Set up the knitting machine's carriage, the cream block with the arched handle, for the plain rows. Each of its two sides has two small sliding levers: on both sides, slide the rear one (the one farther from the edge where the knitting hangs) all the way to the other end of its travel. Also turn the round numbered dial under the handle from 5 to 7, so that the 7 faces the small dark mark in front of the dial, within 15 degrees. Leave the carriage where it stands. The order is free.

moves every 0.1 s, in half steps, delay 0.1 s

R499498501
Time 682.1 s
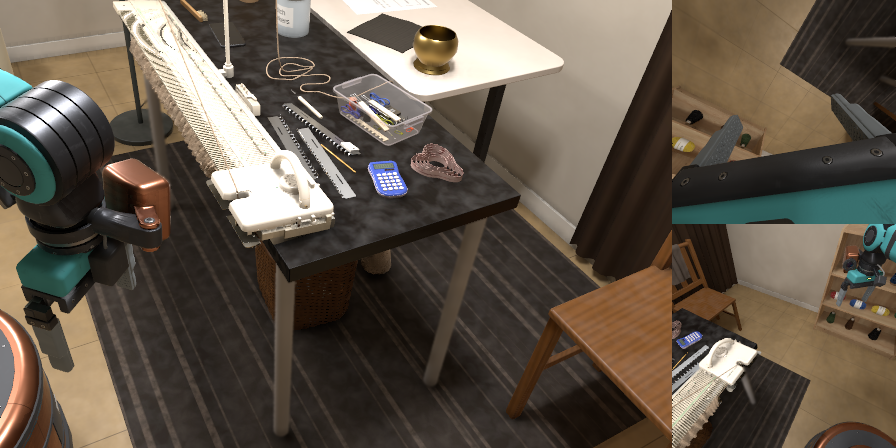C541 R442634360500600500529500596110

R503498511500494500500
R509498528500484500500
R522498555501472501500
R534500583501462501500
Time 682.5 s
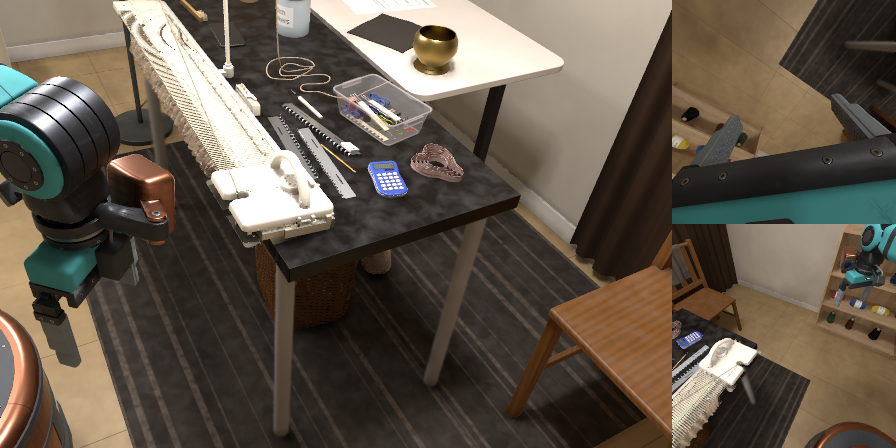C541 R443634363500600500523500597110

R545502605501456504500
R548502617500454503500
R552504621503456503500
R551506622503456503500
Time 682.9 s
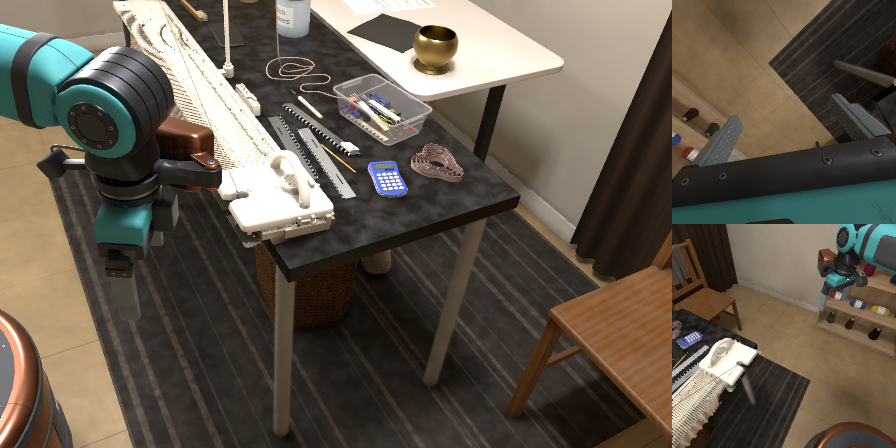C541 R451634382498600500496500600110

R551508622503456503500
R551510622503454503500
R552512621504456501500
R552514621504456501500
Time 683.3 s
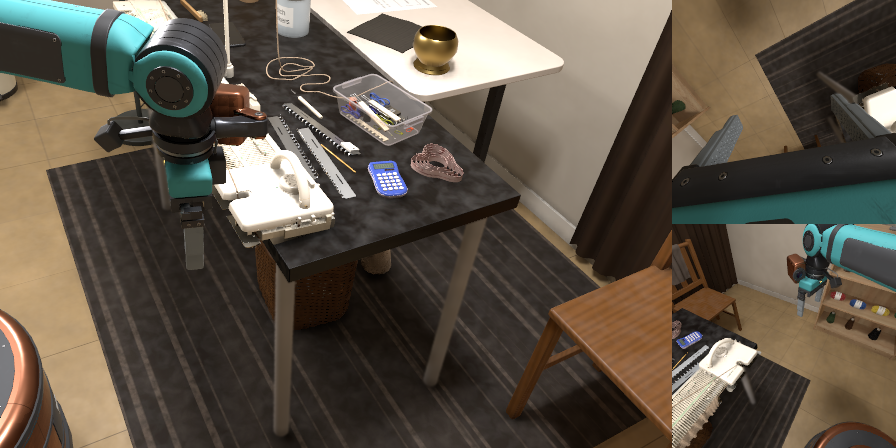C541 R461636403496600500469499595110

R551516620503456503500
R551516620503454503500
R551520620503454503500
R551520620504456501500
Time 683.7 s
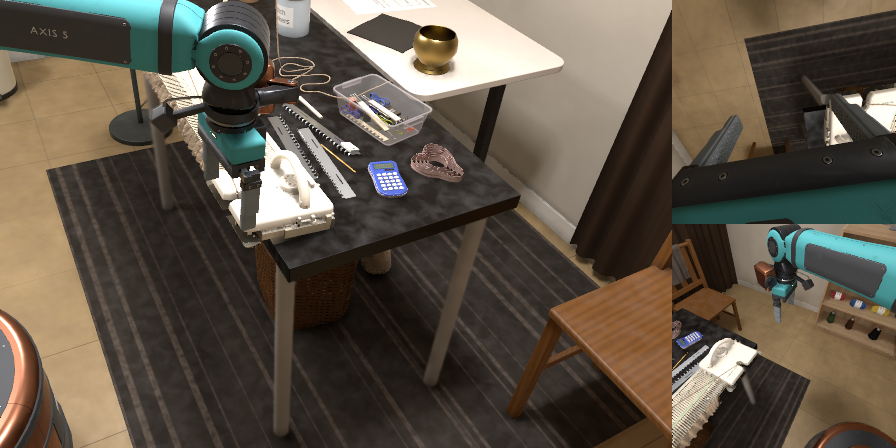C541 R470639425494600499443497582110

R551524620503456503500
R551524620503456503500
R552526618501454501500
R551528617504454501500
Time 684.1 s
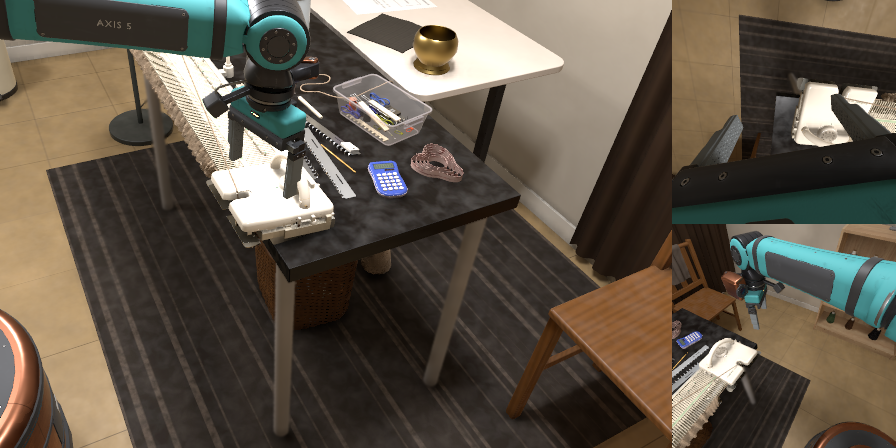C541 R480644447492600498423495564110

R550530615504456501500
R550530615503456503500
R545528605501456501500
R539526591501456501500
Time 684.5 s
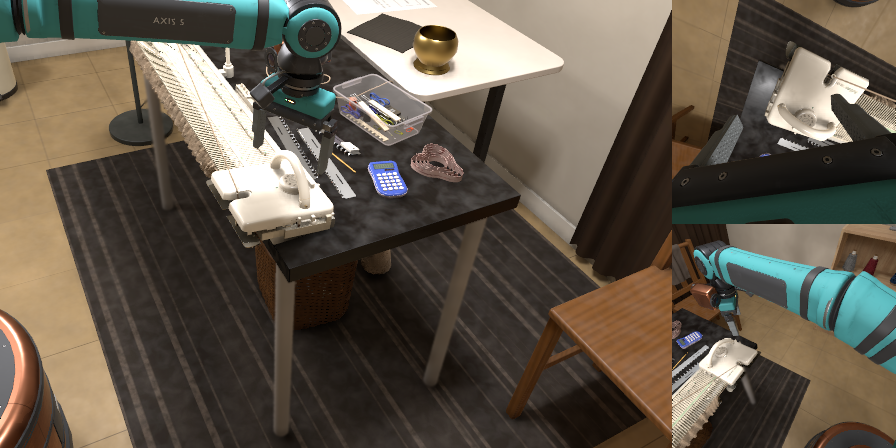C541 R489650468491600497408493539110

R526518568503462503500
R519512546503470503500
R510506527501480501500
hold
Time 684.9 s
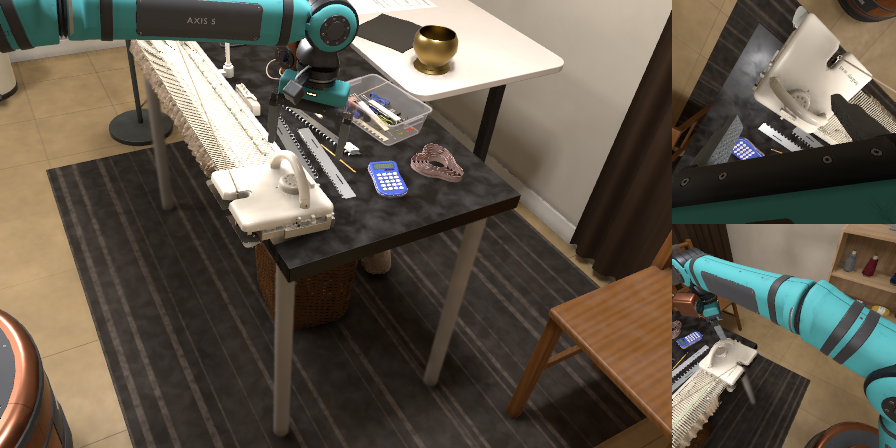C541 R495654480491599496402491518110

hold
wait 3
R497494497
hold
hold
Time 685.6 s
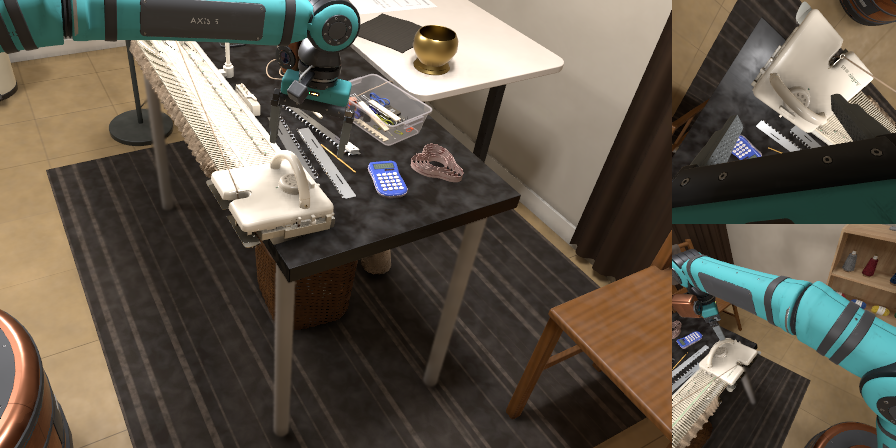C541 R495654481491599495401492515110

hold
R497498497501498499460
R503504489503490497460
R511512477503482497460
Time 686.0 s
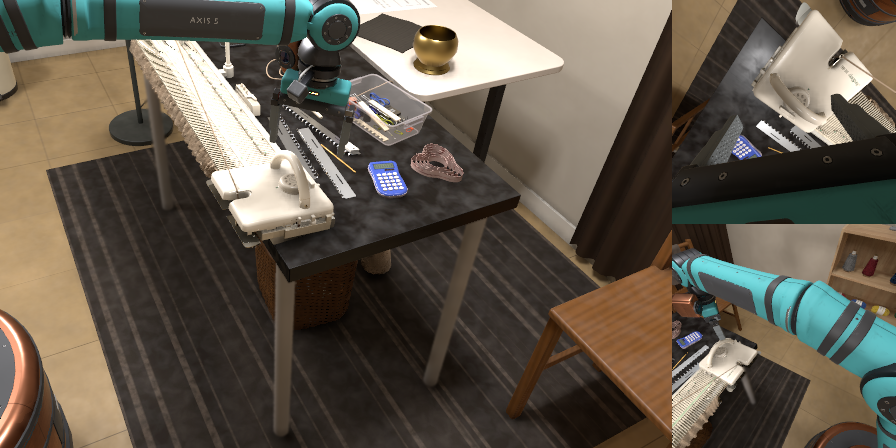C541 R495654481491599496401492515109

R521526467503472494460
R526540461504464493460
R525550460504460493476
R521554462504460493500
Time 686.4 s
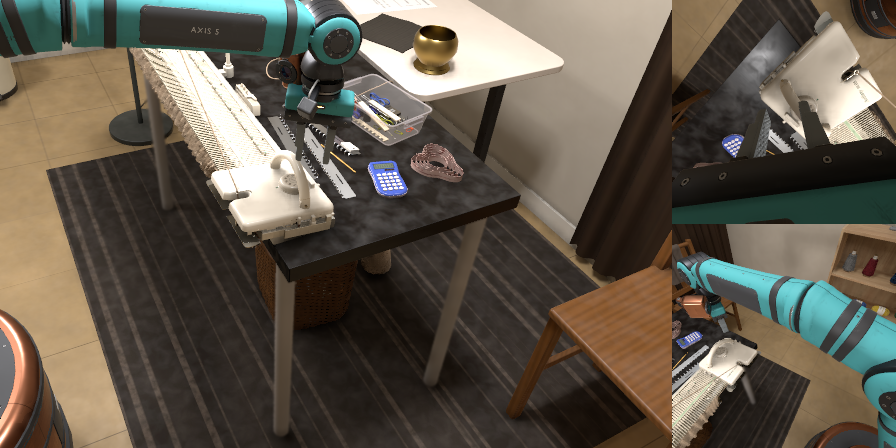C541 R499658476494600497400494499029

R514560469504460493500
R508564477506460491500
R504560484506460491500
R501554487504462493500
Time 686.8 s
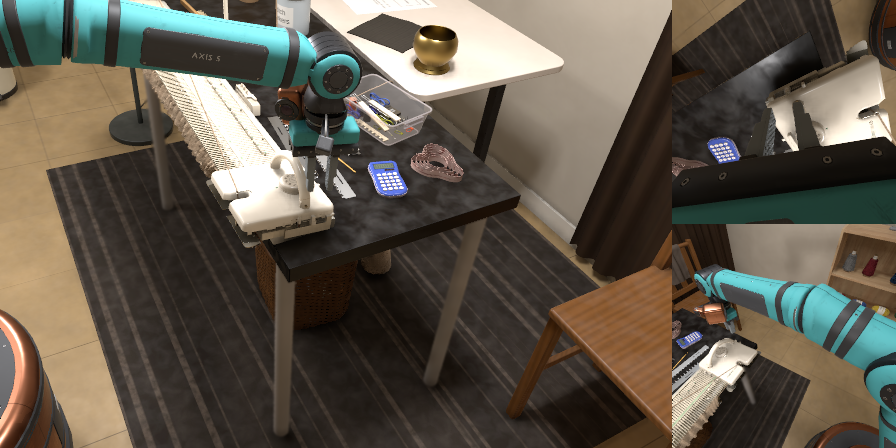C541 R502669470499600499403499474024

R498538493503468494500
R497524497503478494500
R497510500503488497500
hold
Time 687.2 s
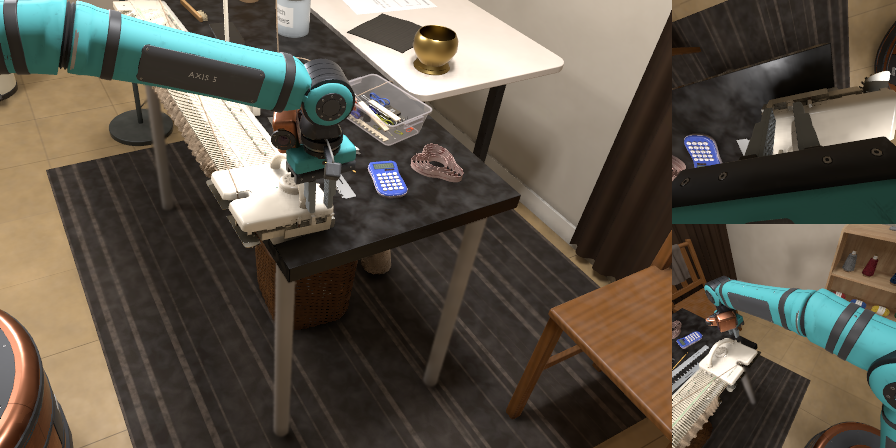C541 R502678469503600501411503455024

R499498499500498500500
hold
hold
R496510499
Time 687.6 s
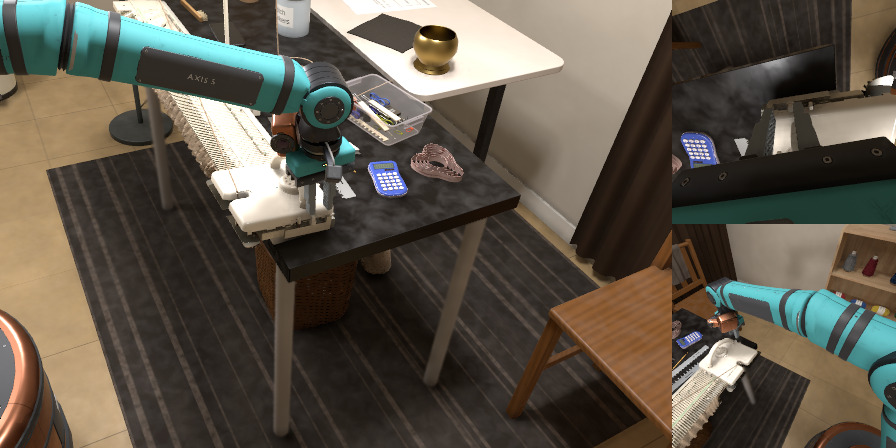C541 R502679469503600502412504453024

R496524499
R496530499
R497526497
R499516499
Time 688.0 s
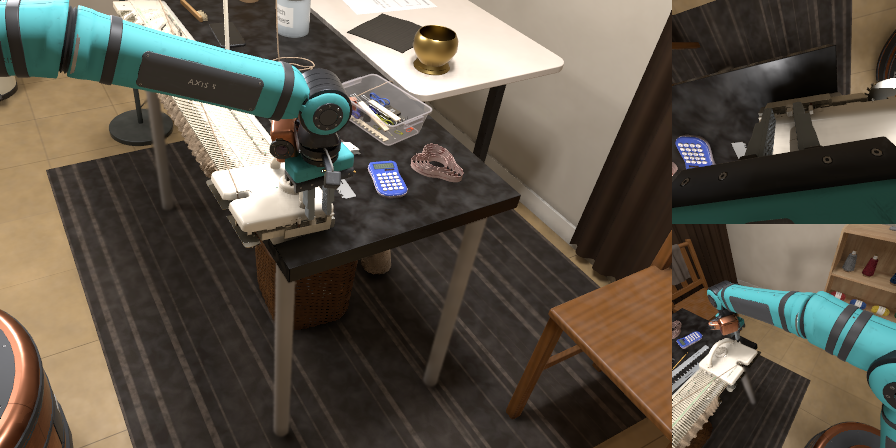C541 R502682469503600502412504453024

R503510500
R509504506
R514500508
R519500510
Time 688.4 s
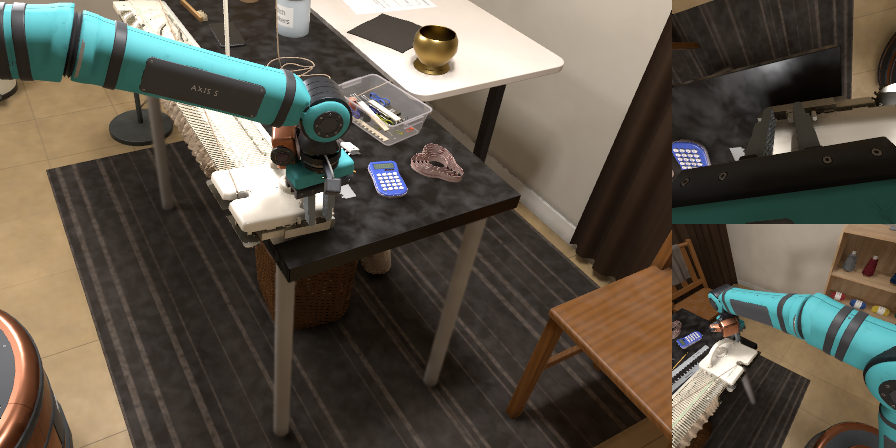C541 R503685469503600502412504453024

R520500511
R517498508
R513498507
hold
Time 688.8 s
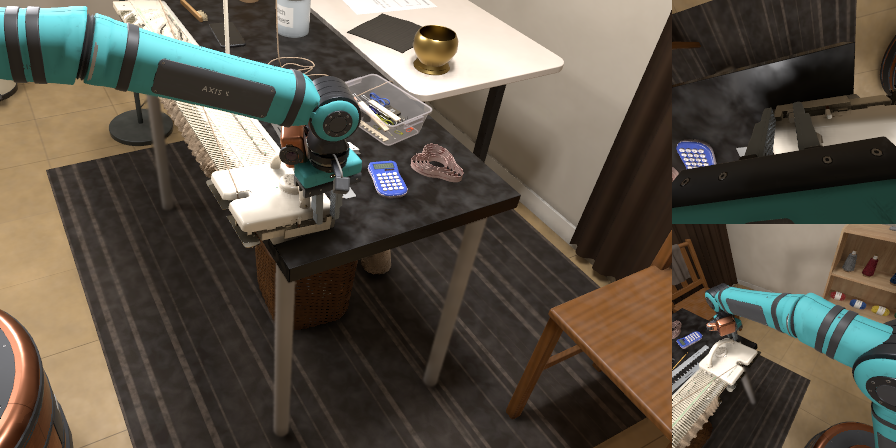C541 R506686471503600502412504453024

hold
hold
R500484500499500504500
R494470497496498510540
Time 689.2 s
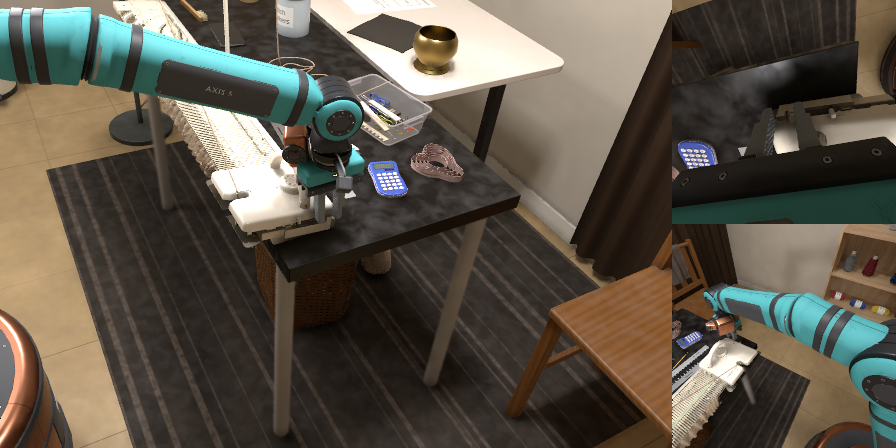C541 R507686471503600501412503452025

R483456492493492513540
R467452491493484516529
R453458499495474514500
R446468518497464511500
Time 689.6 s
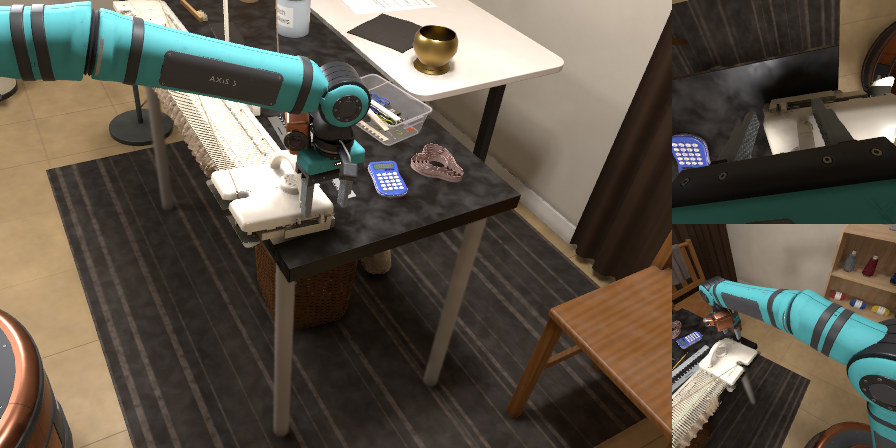C541 R504679470494600497415494447066

R448482545500458506500
R451490564503456503500
R459496574503456503500
R464500571503456503500
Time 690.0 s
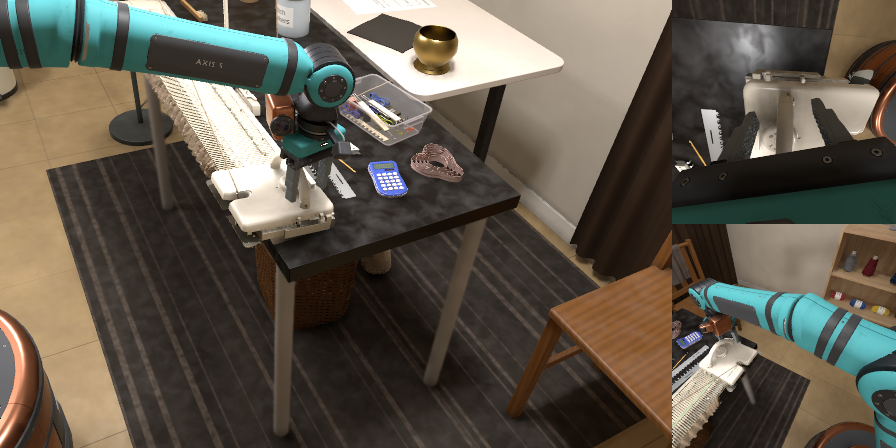C541 R495676479492600496432491427066

R472504560503456503500
R479508544504458501500
R486512523504470501500
R492514509
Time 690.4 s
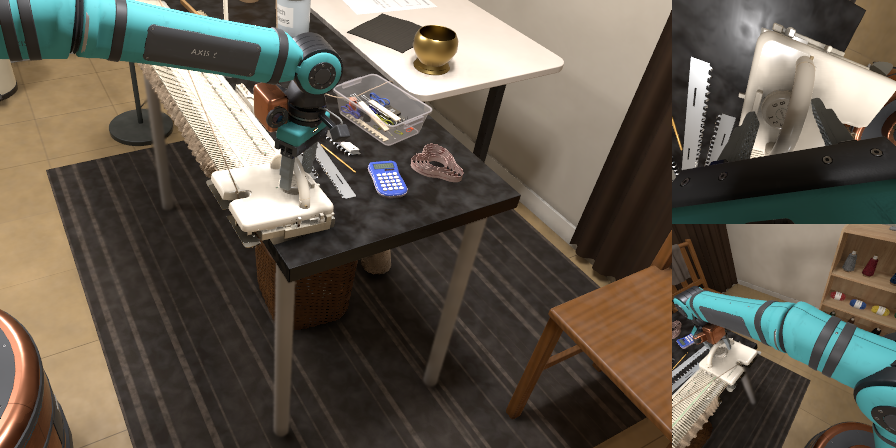C541 R490677489491599495454492412066

hold
hold
R497498500
hold
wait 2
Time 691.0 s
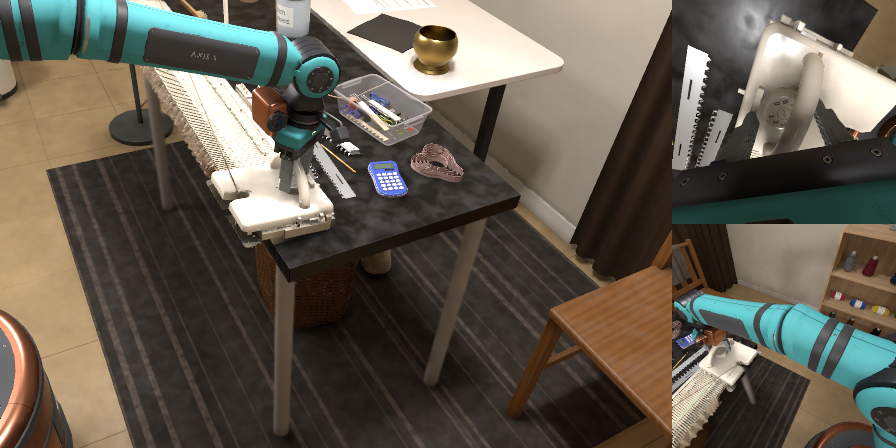C541 R490679490491600495457492410066

R499496499500500500480
hold
hold
hold
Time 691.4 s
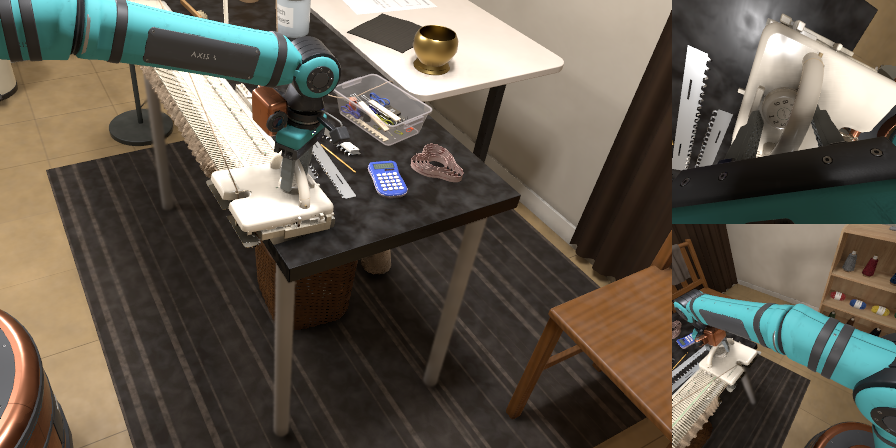C541 R490679490491599495457492410055

R499498499500504500500
R499498499499520499500
R499498499497540497500
R499498499494566497500
R499498499493586496500
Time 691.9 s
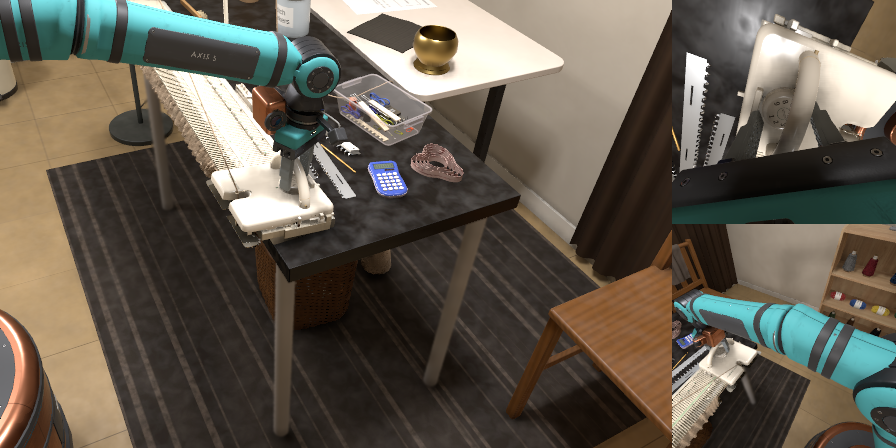C541 R490679490491599496448491415055

R500498500491598494500
R500498500491600494500
R500498500491602494500
R500498500491598494500
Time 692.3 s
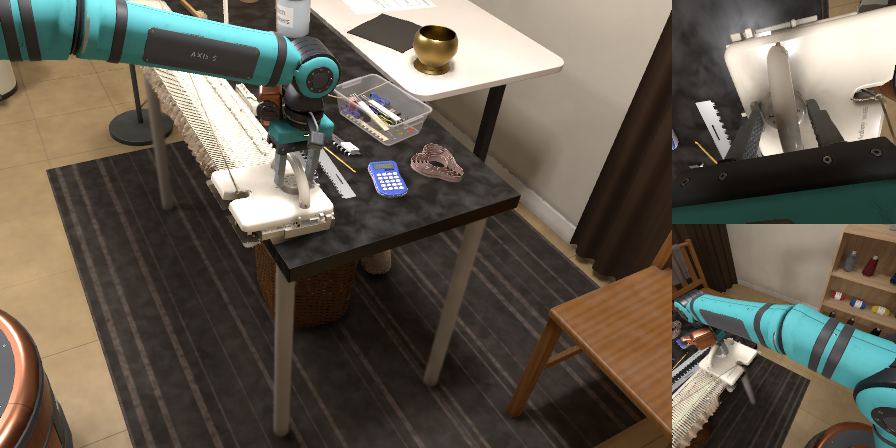C541 R490679489491599495410490457055

R500498500493582496500
R500498500494558497500
R500498500499532499500
hold
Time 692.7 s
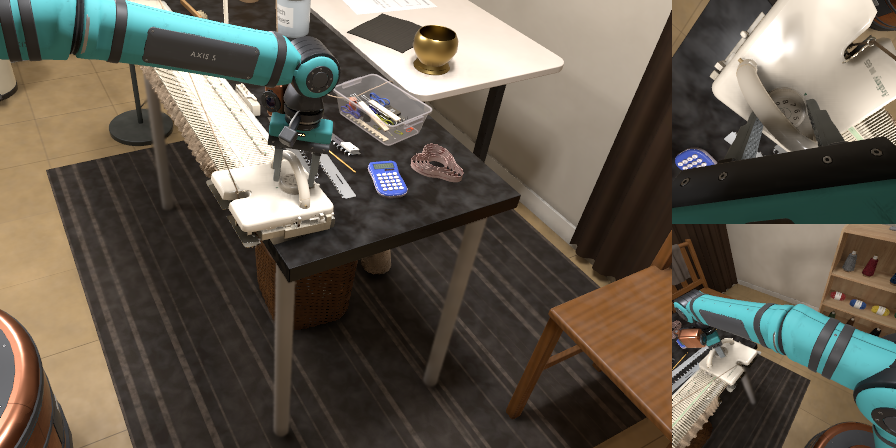C541 R490679489491599495401491508055

hold
hold
R500498500500500500511
hold
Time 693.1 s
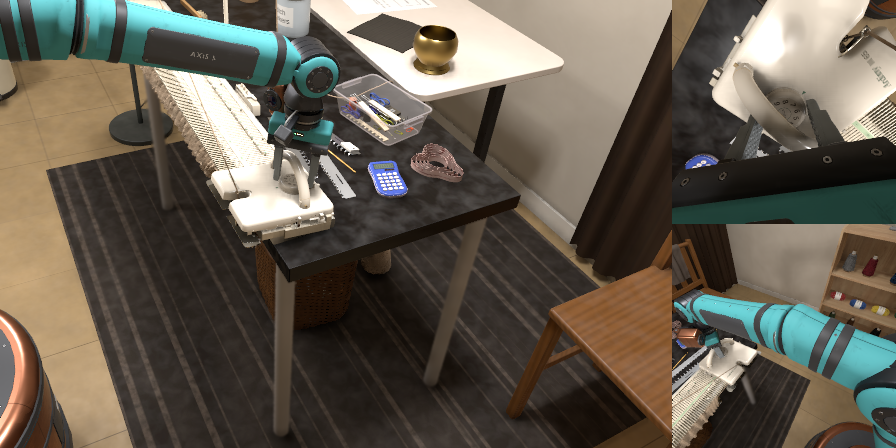C541 R489679489491599495401492514055

hold
R499496499
R499494499
R499488499501494499500
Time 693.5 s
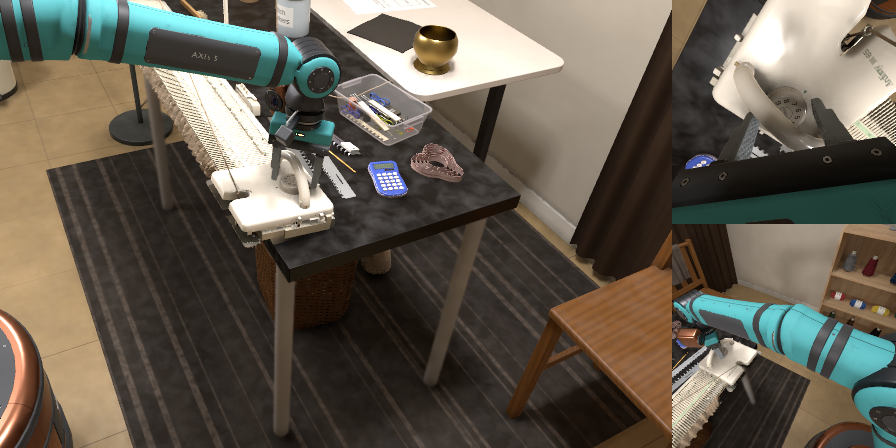C541 R490680490491599495401492514066

R497482500503486500500
R490478510503474500500
R482480521503464503500
R469486543503458503500
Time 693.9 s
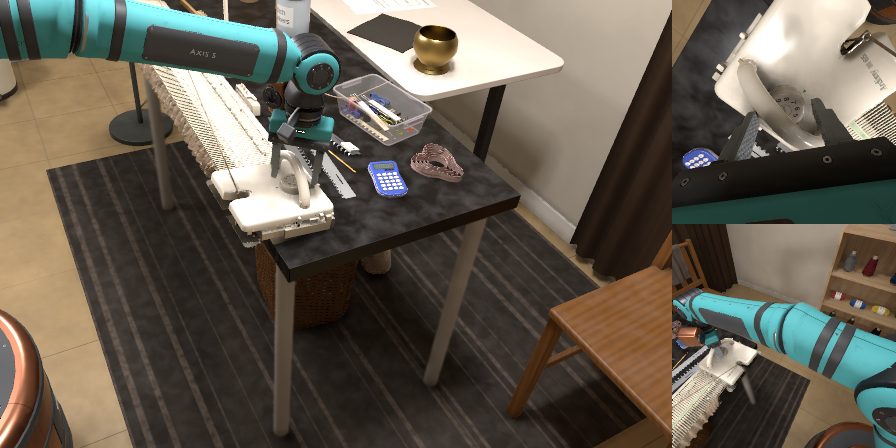C541 R490677490491600496401492506066

R460490559504456501500
R454496576507458496500
R454500581508458491460
R463504573510460487460
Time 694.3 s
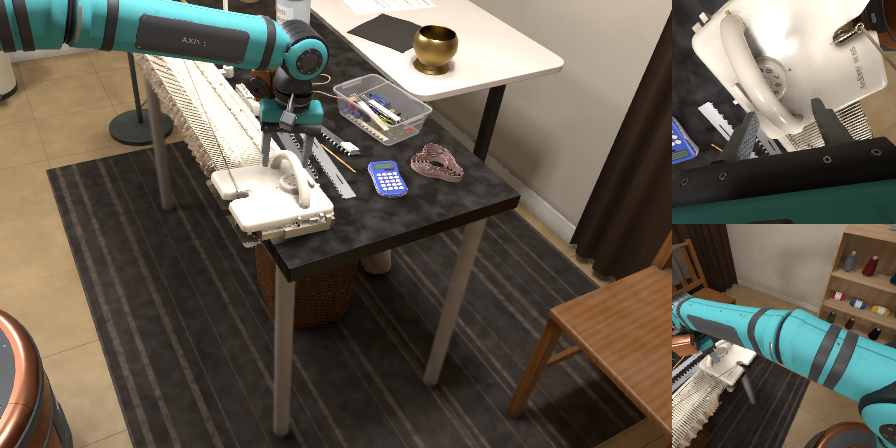C541 R484676500492600496403491479066

R472508560510464484465
R485510541508472486500
R493510527507478490500
R499504513
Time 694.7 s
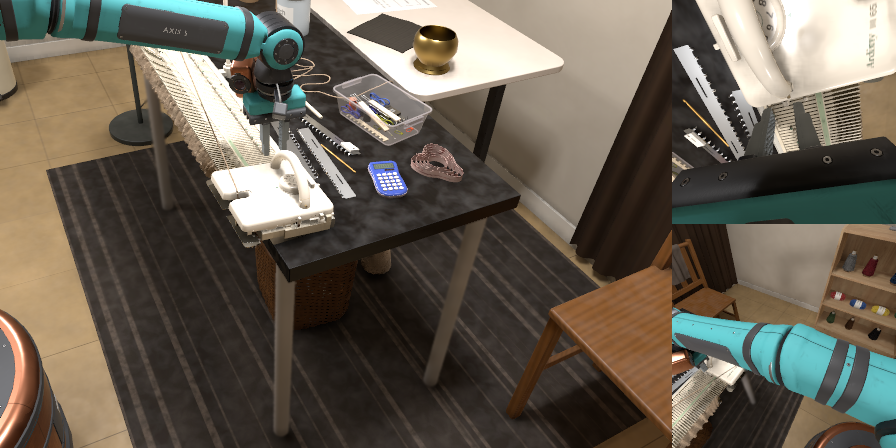C541 R478678511501600500409501458025

R499500504
hold
hold
R496508499
R496520499
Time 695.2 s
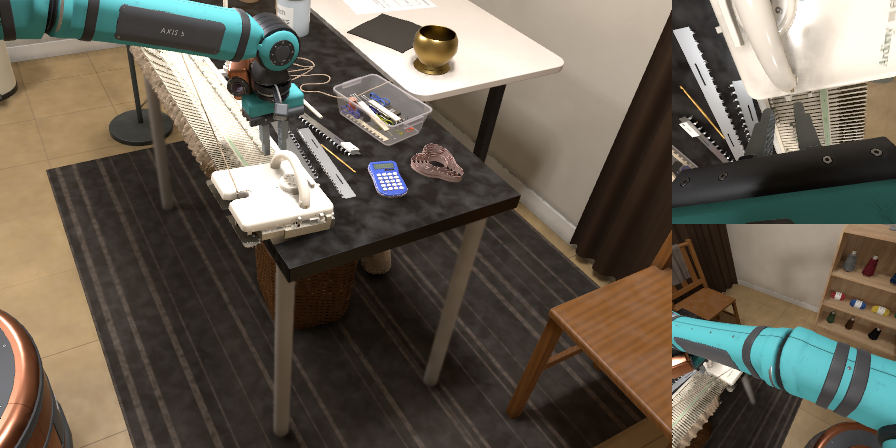C541 R479679513503600502412504453025

R494528497
R496526499
R499516499
R501510501
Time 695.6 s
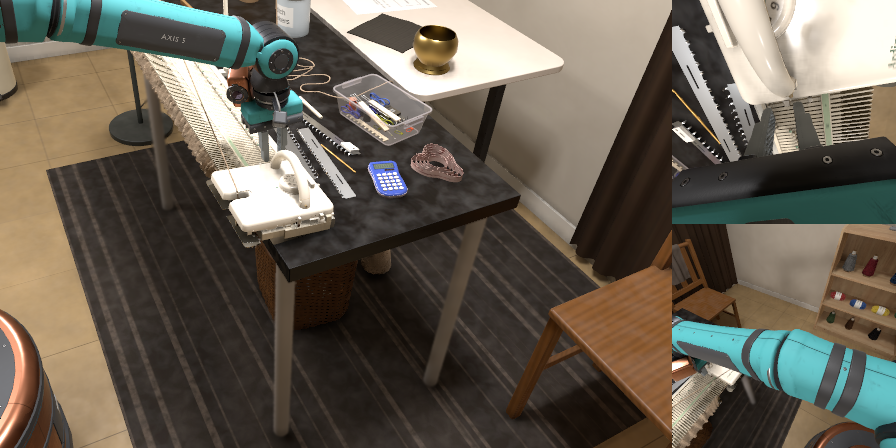C541 R478683513503600502412504453025

R509502506
R514500508
R519500510
R520500511
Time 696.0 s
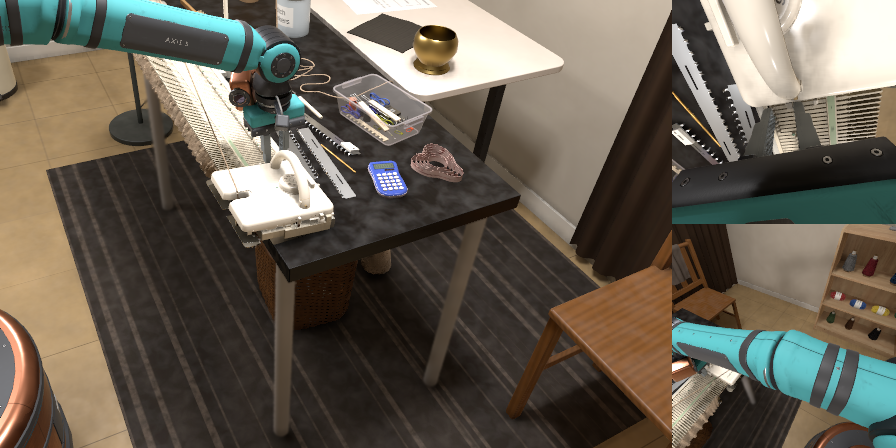C541 R479685514503600502412504453025

R517500508
R513498507
hold
hold
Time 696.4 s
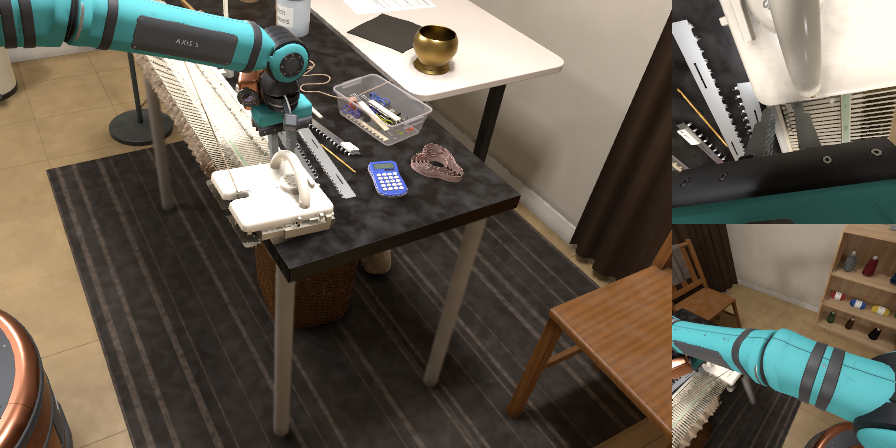C541 R483686516503600502412503453025

hold
R500482500
R499466499501500499540
R499444499500506500540
R500432497499514501540
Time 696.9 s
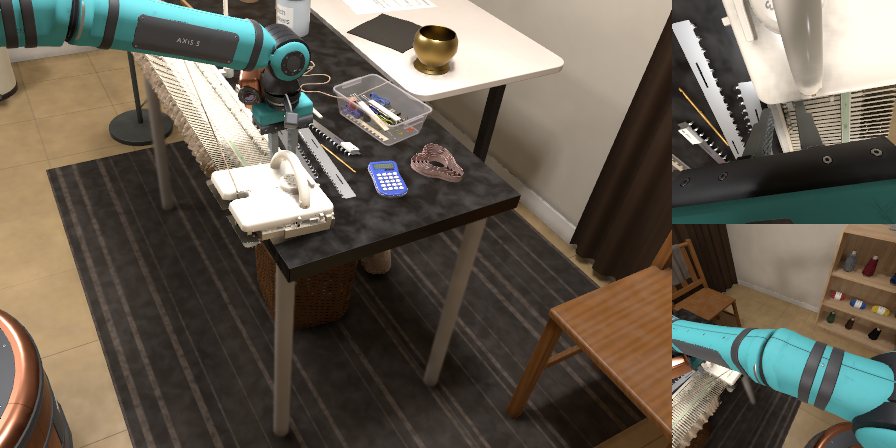C541 R483684516503600502412503453038

R504414493497524503540
R507400484496530504532
R511392469496532507500
R511396455496532507500
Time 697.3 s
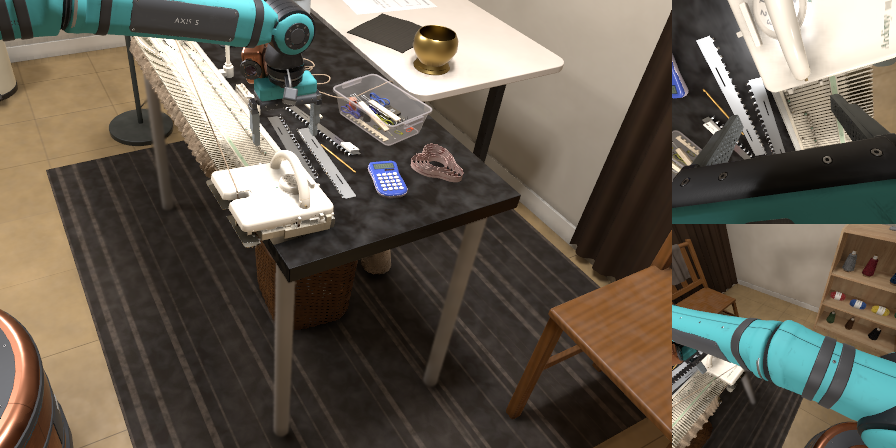C541 R484670515501600500407501464110

R515408436496532507500
R513422421493532507500
R513444412493534507500
R512462414493532507500
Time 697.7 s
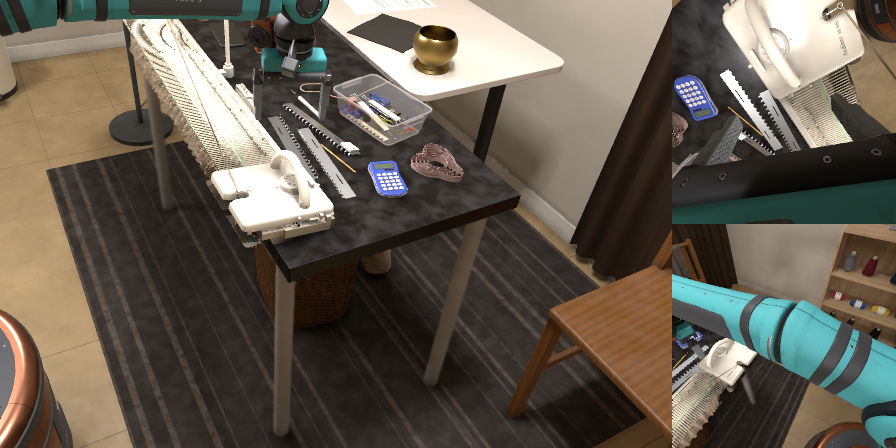C541 R487653505496600498401496484110

R508478432496526504500
R504488450497518503500
R500494475499510501500
hold
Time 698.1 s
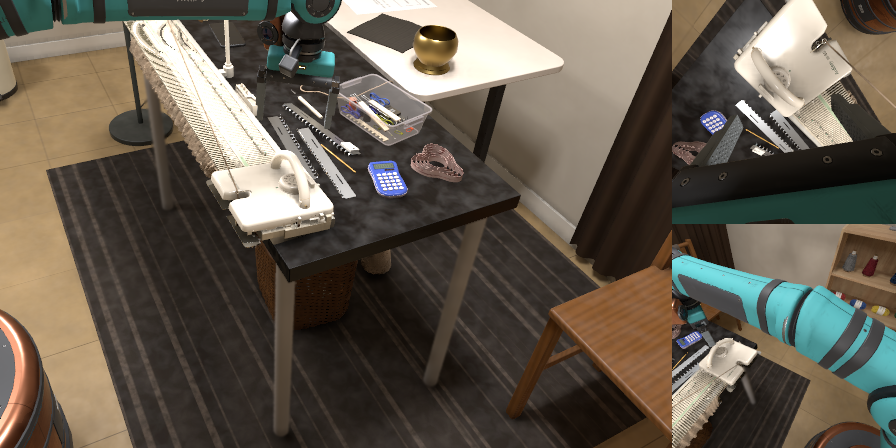C541 R489648492492600496400492501110

hold
hold
hold
hold
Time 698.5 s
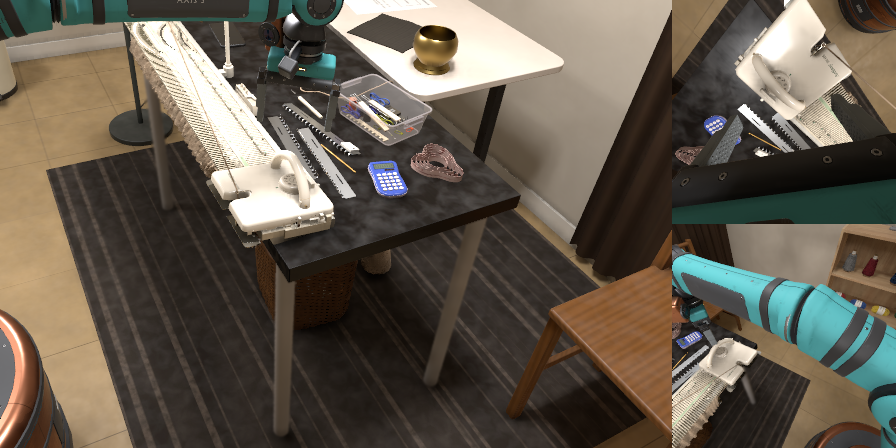C541 R489648491491600496400492503110

hold
hold
R497498497
hold
